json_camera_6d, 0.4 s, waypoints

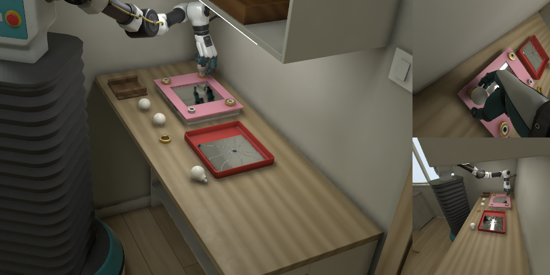R -13 -292 2144, -31 61 73, 60 72 -34, 55, tips 15 12 124, 24 82 126, 6 82 125, -10 40 64, -21 39 59. Base. Camera 1033, 6 -83 -55
{"arm": {"position": [-0.013, -0.292, 2.144], "rotation": [0.737, -0.337, 0.586, 0.603, 0.719, -0.345], "gripper": 0.055, "thumb": [0.015, 0.012, 0.124], "index": [0.024, 0.082, 0.126], "middle": [0.006, 0.082, 0.125], "ring": [-0.010, 0.040, 0.064], "little": [-0.021, 0.039, 0.059]}, "base": [0.000, 0.000, 0.000]}

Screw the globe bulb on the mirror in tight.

{"arm": {"position": [-0.013, -0.292, 2.144], "rotation": [0.515, -0.447, 0.731, 0.771, 0.614, -0.168], "gripper": 0.055, "thumb": [0.015, 0.012, 0.124], "index": [0.024, 0.082, 0.126], "middle": [0.006, 0.082, 0.125], "ring": [-0.010, 0.040, 0.066], "little": [-0.021, 0.039, 0.059]}, "base": [0.000, 0.000, 0.000]}
